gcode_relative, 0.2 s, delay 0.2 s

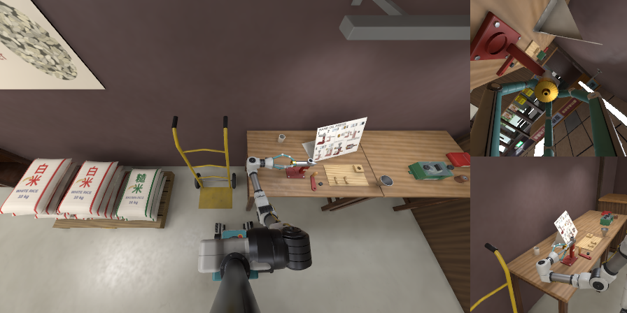R 526 -435 169, -3 -100 0, 18 0 98, 43, tips 0 -32 199, 2 23 194, -24 14 199. Base. Camera 41 -6 1165, 49 -2 -87, -4 -100 0

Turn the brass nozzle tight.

G91 G1 X0.0 Y0.0 Z0.0 A0.0 B0.0 C0.0 S47.1
M100 (thumb) 0.0 -2.0 -0.1
M100 (index) 2.2 0.5 0.0
M100 (middle) -1.9 1.3 -0.1
